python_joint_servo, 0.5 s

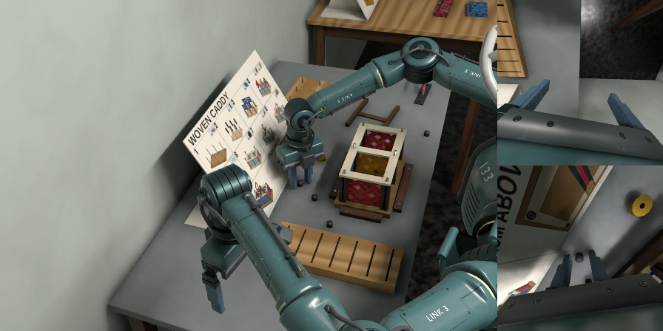R joints 99 11 -118 64 -69 71 79, 562 -71 14, 0 1 -100, -53 -85 0, 32. L joints 130 70 -113 98 105 -103 27, 418 399 215, 0 0 -100, 0 100 0, 110. Torso joints 279. Base. Camera 31 855 954, 46 -62 -63, -83 -55 -8
right.servo_j([1.729, 0.192, -2.058, 1.120, -1.209, 1.237, 1.382])
right.gripper.move(0.032)
left.servo_j([2.271, 1.218, -1.965, 1.706, 1.838, -1.805, 0.472])
left.gripper.move(0.110)
torso.move(0.279)
base.move(0.000, 0.000, 0.000)

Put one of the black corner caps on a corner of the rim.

right.servo_j([1.728, 0.189, -2.057, 1.115, -1.208, 1.239, 1.381])
right.gripper.move(0.000)
